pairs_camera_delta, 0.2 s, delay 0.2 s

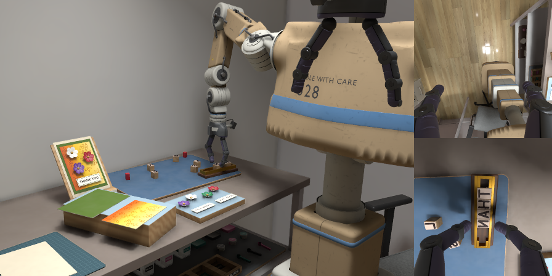R 35 83 1512, -2 97 24, 61 21 -77, 38, tips 0 -27 146, 0 27 147. L 189 -68 582, -2 97 25, -68 -19 71, 126, tips 0 75 146, 0 -74 147. Base. Camera 511, 2 -97 -25

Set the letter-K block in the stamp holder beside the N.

R: position x=-33 y=-21 z=+24 rotation rx=-0.5 ry=+26.2 rz=+6.6 grip=+1 thumb thumb_x=+0 thumb_y=-1 thumb_z=+0 index index_x=+0 index_y=+0 index_z=+0 | L: position x=+0 y=+0 z=+0 rotation rx=+0.0 ry=+0.0 rz=+0.1 | base forward=+0 left=+0 turn_left=+0.0
